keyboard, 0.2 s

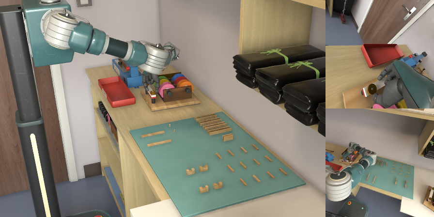R -87 750 1811, 0 100 0, -83 0 56, 21, tips 11 20 125, 16 70 126, 7 43 74, -10 40 66, -22 39 59. Base. Camera 833, -2 43 90, 100 4 0

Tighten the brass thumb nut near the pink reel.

> s4 x6 thumb 1 1 0
